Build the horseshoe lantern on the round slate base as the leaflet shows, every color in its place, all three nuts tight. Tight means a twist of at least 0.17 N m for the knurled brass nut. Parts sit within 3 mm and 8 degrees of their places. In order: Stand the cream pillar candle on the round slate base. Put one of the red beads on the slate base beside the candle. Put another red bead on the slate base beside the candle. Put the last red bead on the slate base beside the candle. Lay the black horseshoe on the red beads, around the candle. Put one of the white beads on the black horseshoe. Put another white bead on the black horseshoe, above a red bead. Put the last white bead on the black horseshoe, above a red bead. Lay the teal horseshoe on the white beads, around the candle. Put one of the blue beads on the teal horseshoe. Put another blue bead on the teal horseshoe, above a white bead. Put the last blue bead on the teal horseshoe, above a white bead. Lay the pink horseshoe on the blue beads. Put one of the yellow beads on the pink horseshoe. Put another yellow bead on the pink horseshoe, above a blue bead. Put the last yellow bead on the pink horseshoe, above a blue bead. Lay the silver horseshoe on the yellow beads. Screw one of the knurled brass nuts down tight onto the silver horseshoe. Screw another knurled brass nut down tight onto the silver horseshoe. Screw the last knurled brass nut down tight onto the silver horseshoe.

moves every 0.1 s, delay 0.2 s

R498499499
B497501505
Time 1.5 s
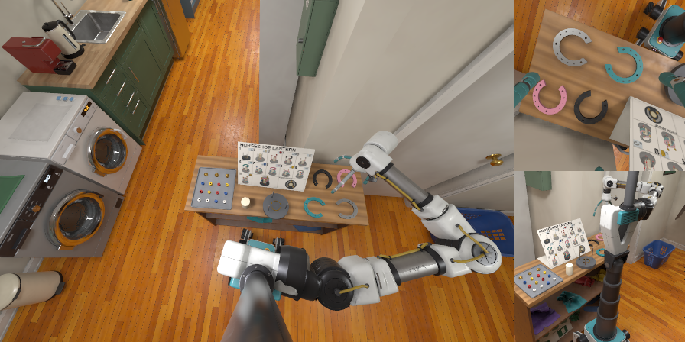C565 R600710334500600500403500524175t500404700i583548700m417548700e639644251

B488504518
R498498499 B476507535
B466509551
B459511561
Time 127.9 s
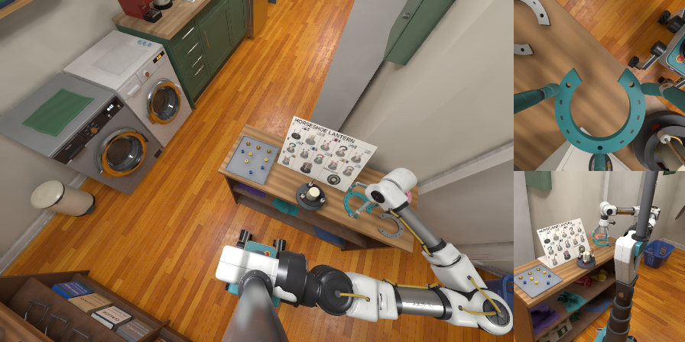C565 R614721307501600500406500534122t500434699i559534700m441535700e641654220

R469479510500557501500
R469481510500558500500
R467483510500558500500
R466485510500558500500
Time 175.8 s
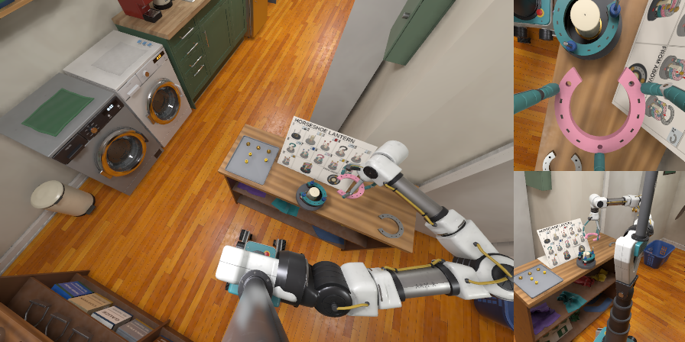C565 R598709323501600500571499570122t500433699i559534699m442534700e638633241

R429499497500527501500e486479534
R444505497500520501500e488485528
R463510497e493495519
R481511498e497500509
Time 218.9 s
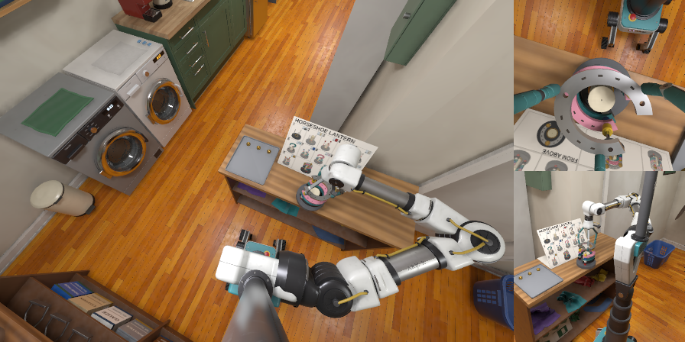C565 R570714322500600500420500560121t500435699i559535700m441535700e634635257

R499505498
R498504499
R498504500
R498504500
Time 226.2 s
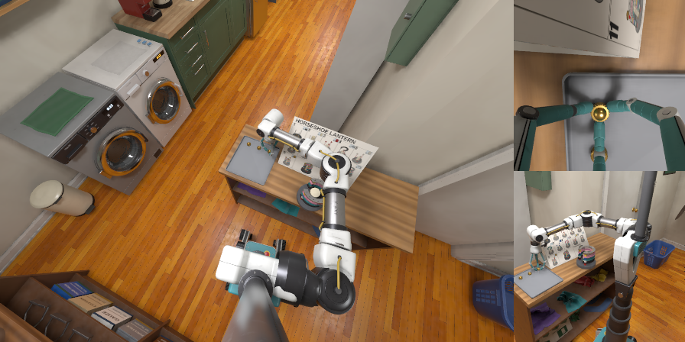C565 R515748394500600500421500439020t500484699i515509699m486508700e568658320

R510423484500487500500e521457492
R517426475499480500500t500505498i493496497
R528440462499474500500t500506498i492496497m508496497
R537456450499471500500t500507498i491495497m509495497e558476471
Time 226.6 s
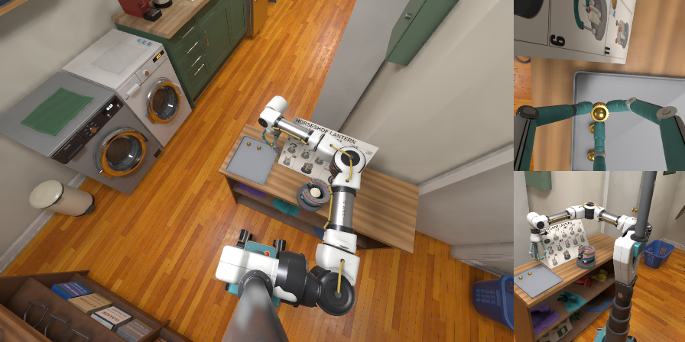C565 R518723390500600501429500429020t500484699i515508699m486508699e576643317

R544475440499468500500e566486464
R547487436499466500500e567492458
R548497433499464499500i490495497
R549499434499463499500
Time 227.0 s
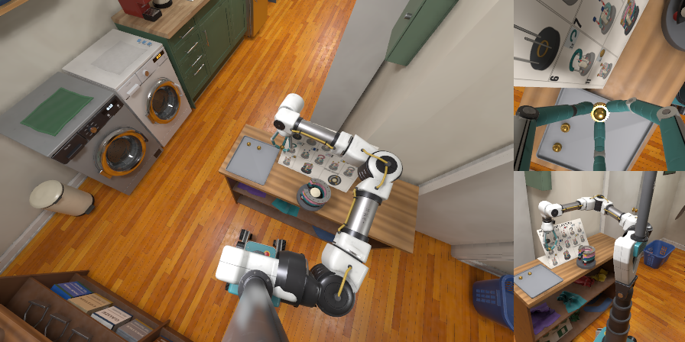C565 R533711372500600501460500408019t500485699i515508699m486508699e598636306

R549500433499463499500
R548499434499463500500
R548500433499464500500e551507436
R548500434498465500500
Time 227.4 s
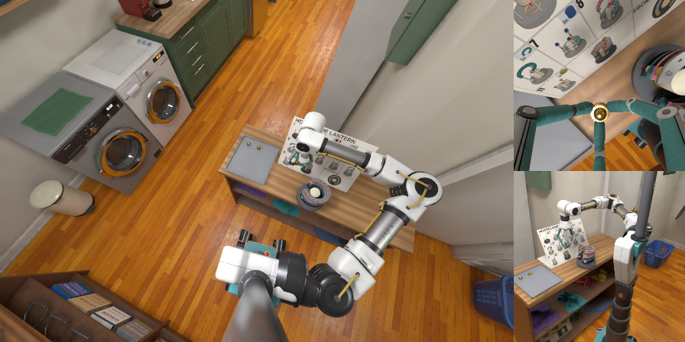C565 R550710349500600501504501400019t500485699i515509699m486508699e619638287

R548499433498467499500
R547499435499470499500
R544500440499474500500
R538502447499478500500
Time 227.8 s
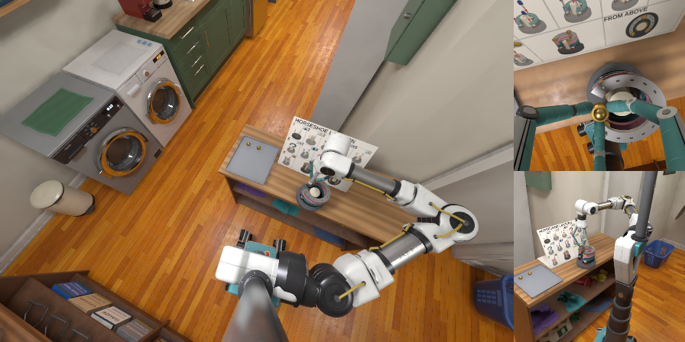C565 R567711326500600501543501410019t500485699i515509699m486508699e634642263

R527508461499486500500
R515511476499493499500
R506509489
hold
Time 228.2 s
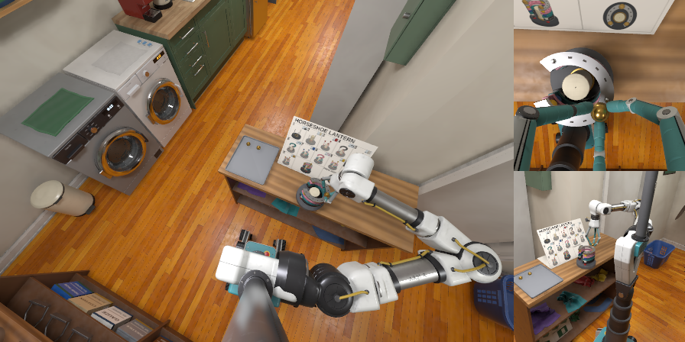C565 R578713312499600501560501420019t500485699i515509699m486508699e639647244

hold
hold
R499499500
R500500502
R501501504
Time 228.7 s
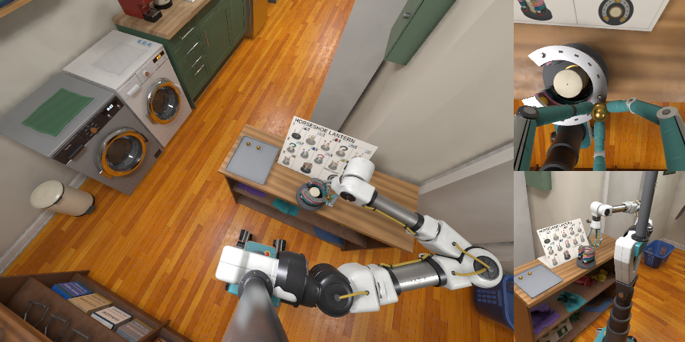C565 R579715311500600500561500420019t500485699i515509699m486508699e640647243

R501501505
R501501505
R501502505
R500503503
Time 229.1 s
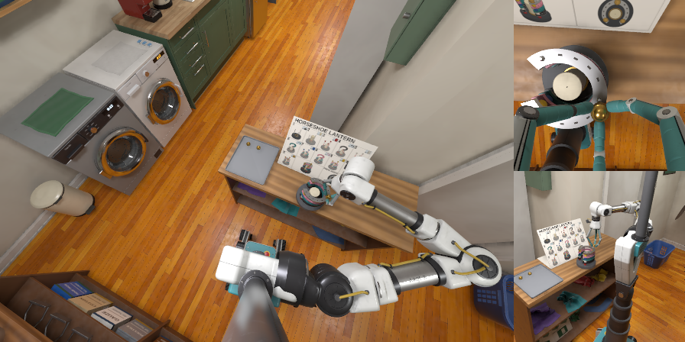C565 R580715312500600500561500420019t500485699i515509699m486508699e640648244

R500505502
R499505501e501499495
R499506500e501501496
Re501500495
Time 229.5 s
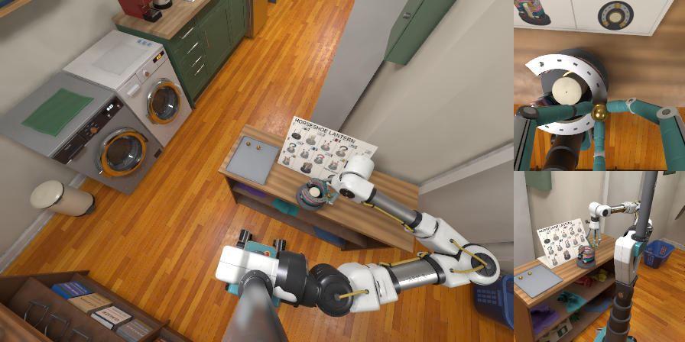C565 R580717314500600500561500420019t500485699i515509699m486508699e640648245

R499502499
R499498499
hold
R499499499
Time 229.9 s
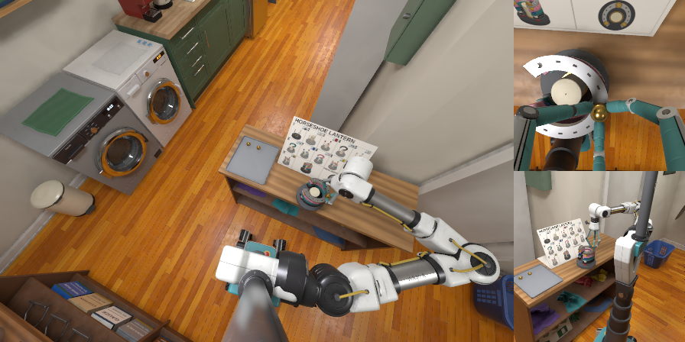C565 R580719314500600500561500420019t500484699i514508699m486508699e640648245

hold
hold
hold
R499499499500524500500
R499500499500549500500
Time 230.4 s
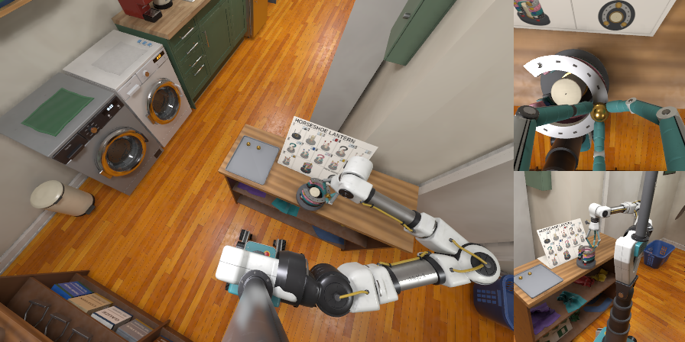C565 R580718314500600500561500420019t500484699i514508699m486508699e640648245

R499500499500567500500
R499500499500571500500
R499500499500572500500e500499497
R499500499500573500500
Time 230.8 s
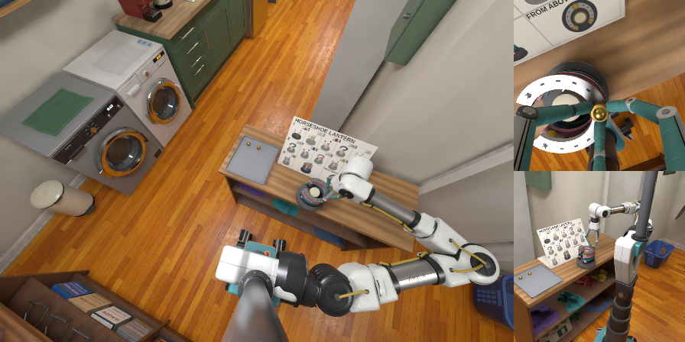C565 R580718314500600500498500400019t500484699i515508699m486508699e640648245

R499500499500573500500
R499500499500573500500
R499500499500573500500
R499500499499573500500
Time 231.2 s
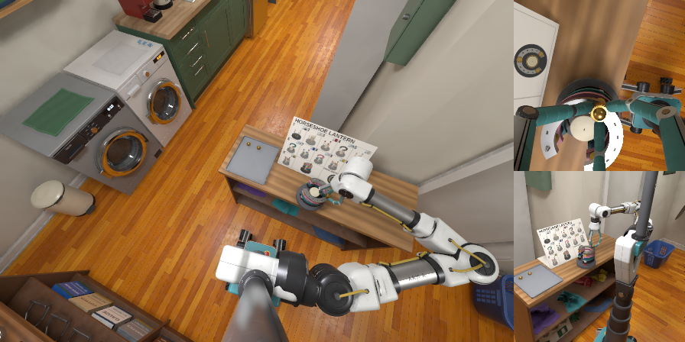C565 R581719314500600500422500438019t500484699i515508699m486508699e640649245

R499500499499573500500e499495498
R499500500500573500500
R499499499500573500500
R499500499500573500500
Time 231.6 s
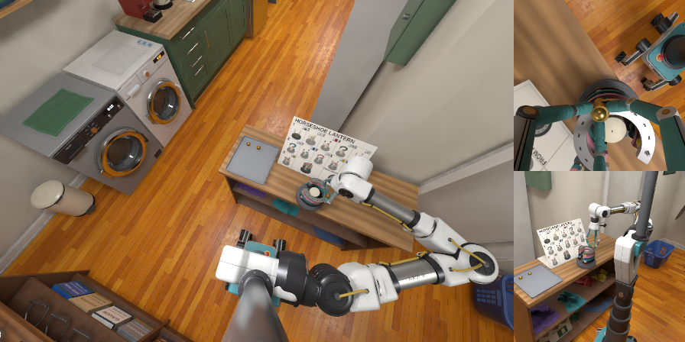C565 R581719314500600500402500521019t500485699i515508699m486508699e640647245

R499500499500573500500e500499497
R498500499500573500500
R498500499500572500500
R499500499500572500500
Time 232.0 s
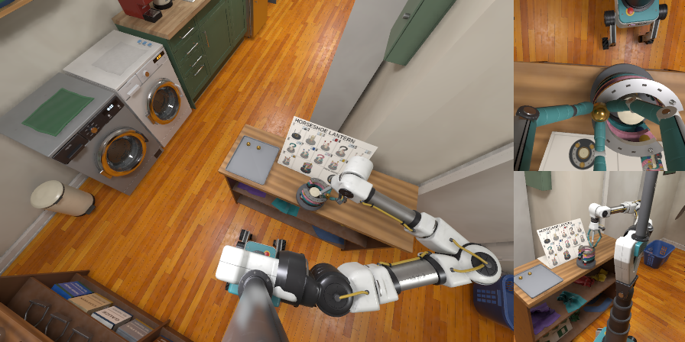C565 R581719314500600500454500589019t500485699i515508699m487509699e640647245

R499500499500573500500e500498496
R499500499500573500500i489497497m508494497
R498500499500573500500
R499500499500573500500
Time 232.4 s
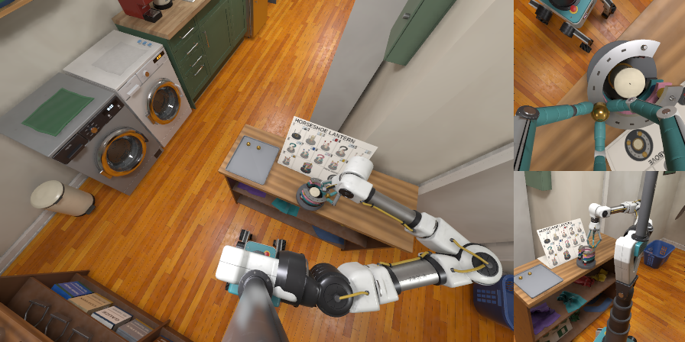C565 R581719314500600500539500592019t500485699i515508699m487508699e640646244

R499500500500573500500
R499500500500573499500e501498496
R499500499500573499500
R499500499500569499500
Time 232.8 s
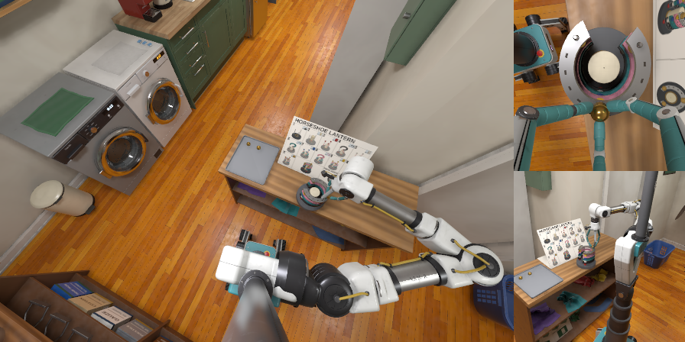C565 R581719314500600499596501528019t500484699i515508699m487508699e640646244

R499500499501548500500
R499500499501525500500
hold
hold
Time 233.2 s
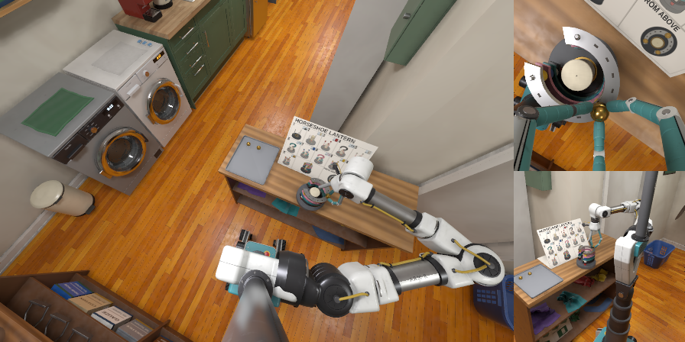C565 R581719314500600500594500466019t500484699i515508699m487508699e640646244

hold
R499499499500500500500
hold
hold
hold
R499499499
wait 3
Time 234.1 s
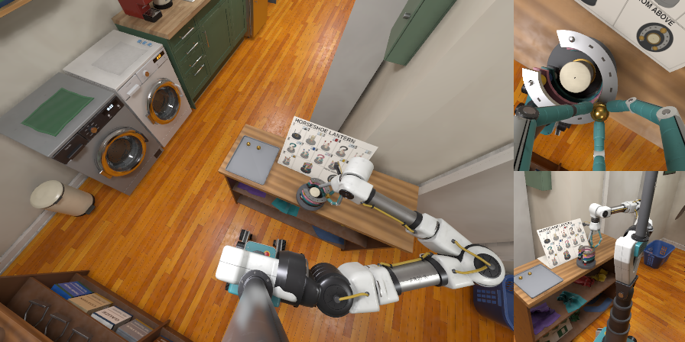C565 R581719314500600500593501464019t500484699i515508699m486508699e640646244

Ri490496497m507496498
R499500499500496500500t500503499i495498499m503498499
R499500500500491499500t500499500i500501500m499500500
R500500500499480499500i501501500m499500500
R499500500499469500500t500499500i502501500m499501500
R499499499500454500500t500498500i502501500m499502500
R499498499500442500500t500498500i502501500m498502500
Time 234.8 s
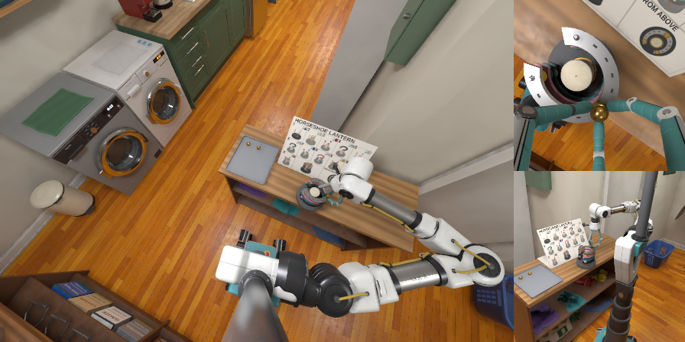C565 R581719314500600500598500478023t500482699i516509699m485508699e640646245

R499498499501434500500t500498500e500500496
R499499500500430500500
R499499500500429500500t500499500m499500500
R499498500500429500500t500499500i501500500m499501500
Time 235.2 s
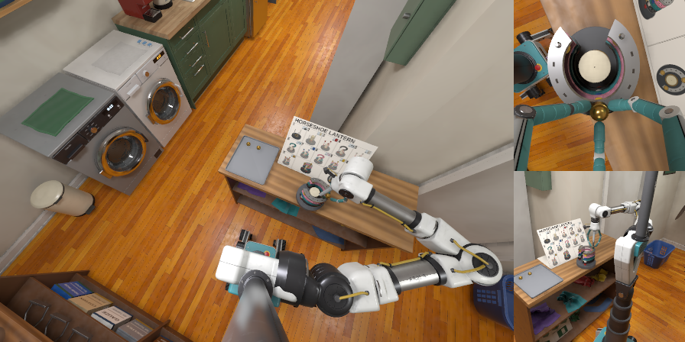C565 R581719314500600500589500546027t500480699i518510699m483510699e640646244

R499498500500430500500t500499500m499501500
R498499500500430500500i501501500e501500496
R498499500500429500500m499500500
R498499500500429500500
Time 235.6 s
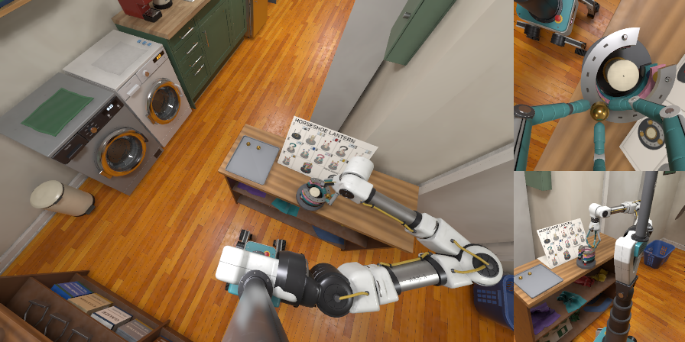C565 R581718314500600500524500597030t500479699i519510699m482511699e640647244

R498499500500429500500
R498499500500430500500
R498498500500430500500e501502497
R498499499500429500500
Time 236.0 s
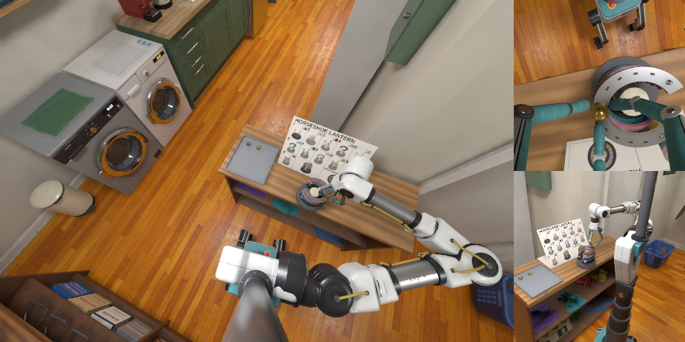C565 R581719314500600500442500581031t500479699i519511699m481511699e640647244

R498499499500429500500
R498499499500429500500e501501496
R498499499501430500500
R498499499501429500500
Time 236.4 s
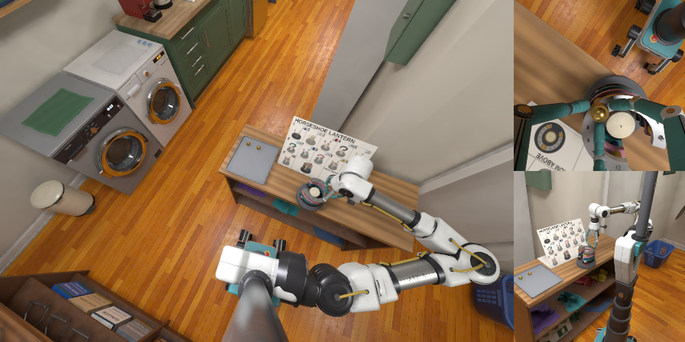C565 R580719314499600500400500509031t500479699i519511699m481511699e640648245

R498499499500429499500e501502497
R498498499500429499500
R498498499500430500500
R498499498500430500500e501500494
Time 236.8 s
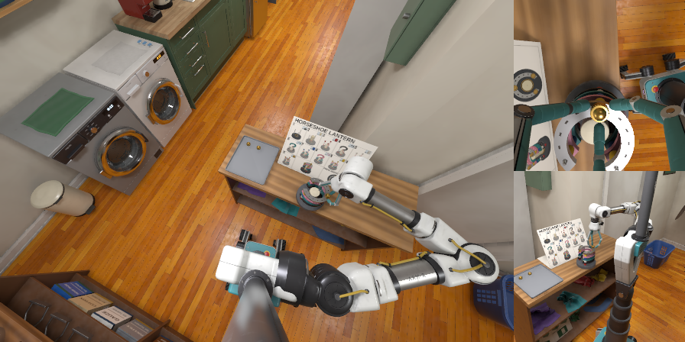C565 R580719314500600500428500431031t500479699i519511699m481511699e640648245

R499499498500430500500
R499499499500429500500
R499499499500429500500
R499500499500433500500
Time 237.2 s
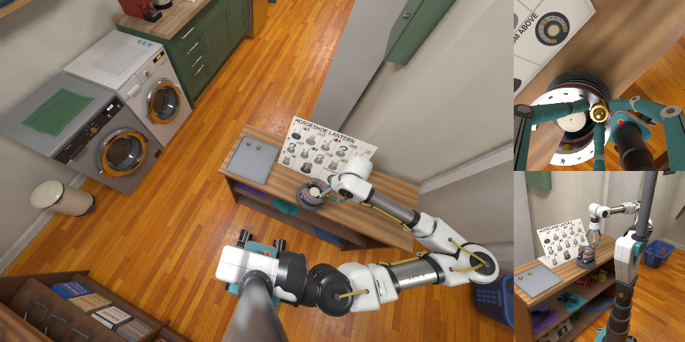C565 R580719314500600500504500400031t500479699i519511699m481511699e640648245

R499499499501453500500
hold
R499499499500492500500
hold
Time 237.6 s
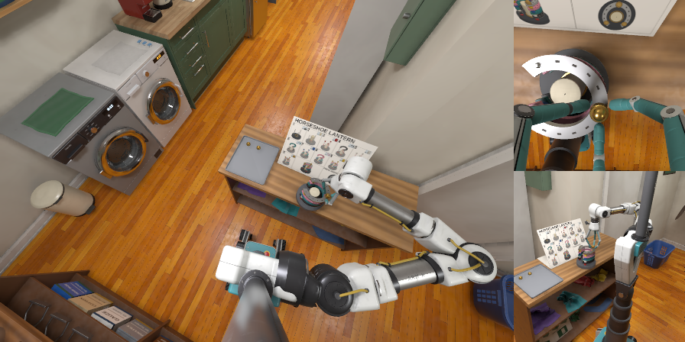C565 R580719314500600500568500427031t500479699i519511699m481511699e640650245

hold
hold
hold
hold
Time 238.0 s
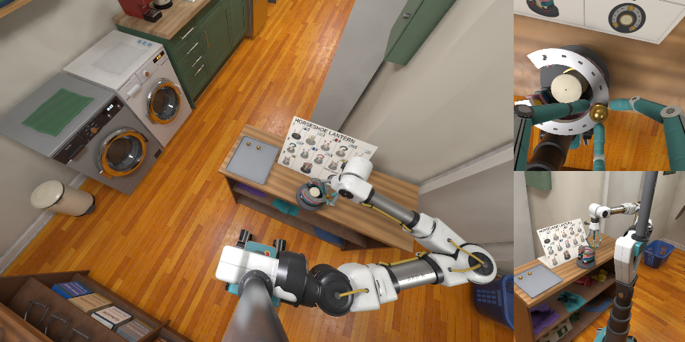C565 R580719314500600500571500429031t500479699i519511699m481511699e640650245

R498498499
hold
hold
R498499500
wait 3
Rt500504500i496498500m504498500
hold
Rt500504500m504498500
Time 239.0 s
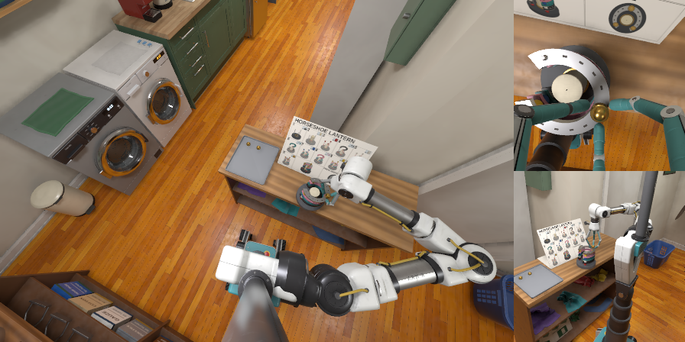C565 R580719314500600500571500429030t500479699i519511699m481511699e640650245

Ri498499500
Rt500505499i493496498m506497498
Rt500503499i496497499m504498499
R498498499500513500500t500504499i495497499m504497499e500497495
R498497500500535500500t500505499i494496498m505497499
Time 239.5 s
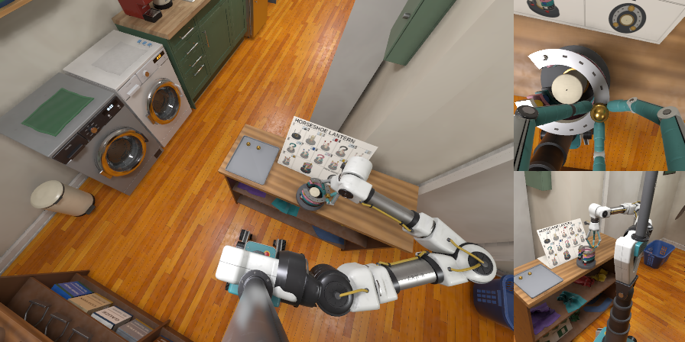C565 R580719314500600500571500429021t500483699i515509699m486508699e640650245

R499497501500555500500i492496497m506496498
R499498501500565500500t500505498
R499498500500568500500t500505498i491496497m506494497e500499496
R499498500500569499500t500506498i490496497m507493497
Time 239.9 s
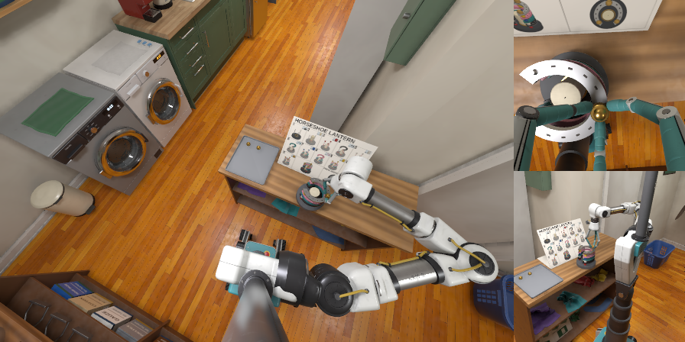C565 R580719314500600500534500406020t500484699i515509699m487509699e640649245

R499498499500569499500i489495496m508493496
R499498499500569499500t500507498
R499498499500569500500e501499494
R499498499500569500500m508493497
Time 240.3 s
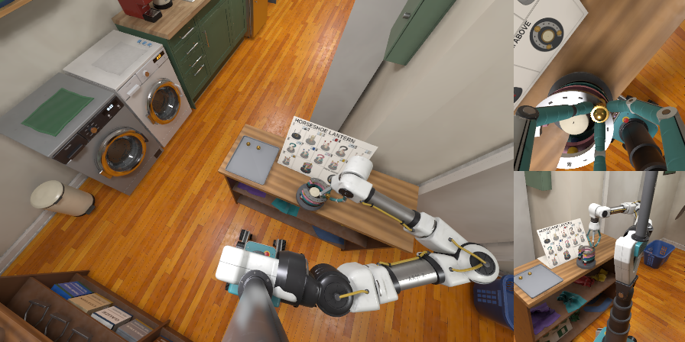C565 R580719314500600500454500411020t500484699i515509699m487509699e640648245

R499498499500570500500
R499498499500570500500e500499496
R499498499500569500500
R499498499500569500500
